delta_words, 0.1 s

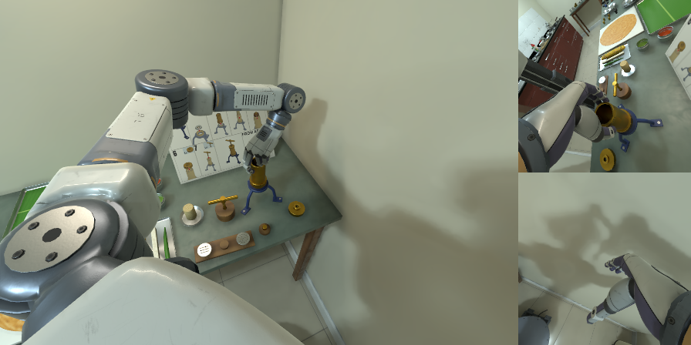R 306 167 -17, 0 100 0, 93 0 37, 96, tips 15 -12 123, 21 106 124, 4 106 125, -13 107 122, -28 104 102. L -5 498 497, -1 100 0, 72 0 70, 48, tips 13 -14 124, 24 -77 126, 6 -77 125, -10 -43 56, -22 -41 51. Base. Head 39 47. Camera 682, 0 74 68, 100 0 0

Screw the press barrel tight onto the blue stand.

R right 0t500500500 L down 1 ccw 8 tipright 1 open 5t501502500i500496500m500496500r500500500l501501501 B500500500
